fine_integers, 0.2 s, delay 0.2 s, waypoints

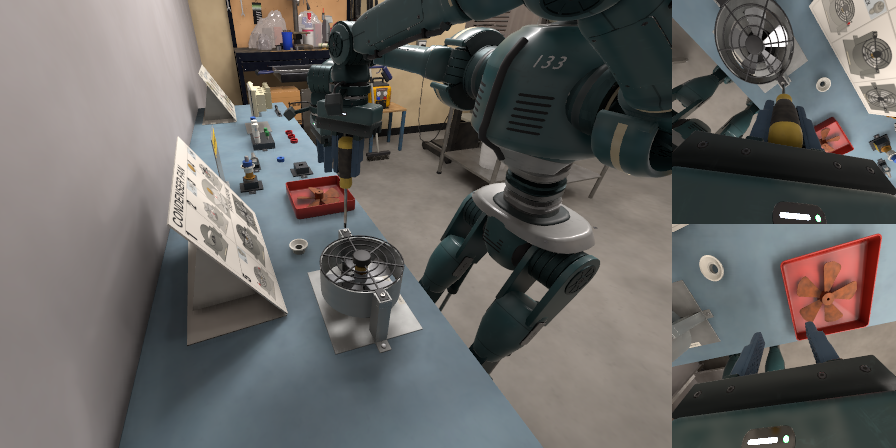R 410 -273 180, 0 -1 -100, -2 -100 1, 58. L 432 -39 265, 3 2 -100, 64 -77 1, 29. Base. Camera 623 483 508, -26 -79 -56, -95 31 0
41012,-27251,17992,31328,-256,40,5805,43151,-3929,26466,-29468,-10690,-596,2884,0,0,0

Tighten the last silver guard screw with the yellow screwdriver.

41025,-27219,17973,31382,-118,198,5805,43140,-3969,25659,-25933,-17452,-553,0,12,-12,5
